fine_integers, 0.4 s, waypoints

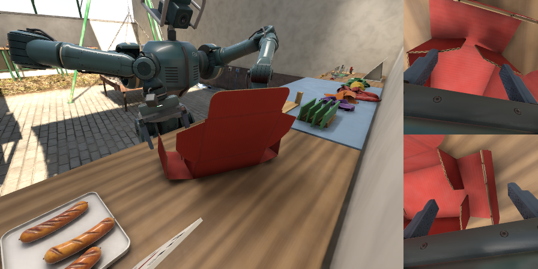R 423 -237 121, 27 15 -95, -26 -94 -22, 110. L 502 59 93, 2 -1 -100, 96 -27 3, 97. Base. Camera 874 -466 398, -70 55 -46, 60 80 3
42278,-23705,12099,-29012,4275,-3643,10978,50157,5940,9328,24858,18850,205,9693,0,0,0

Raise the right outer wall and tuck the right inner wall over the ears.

42256,-23804,9306,-26254,4232,-3185,10978,50057,5988,8520,25024,18901,12,9700,15,-8,9
